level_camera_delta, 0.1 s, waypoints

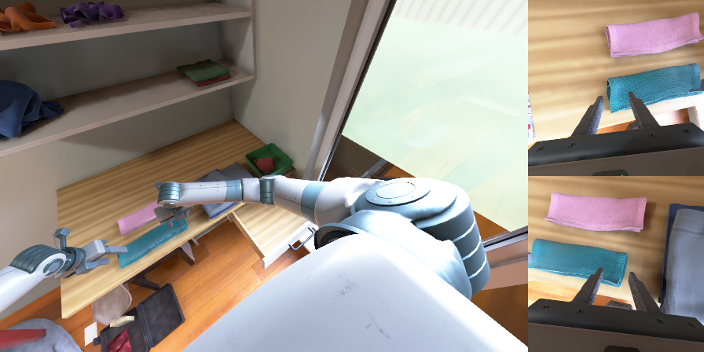R -377 725 354, -29 95 13, 76 15 64, 58. L -578 727 202, -5 94 33, 81 -15 57, 56. Base. Head -38 50. Camera 1592, 0 77 64, 100 0 0

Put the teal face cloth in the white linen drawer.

R494520506500500500500 L497519504500500500500 B500500500 E501500
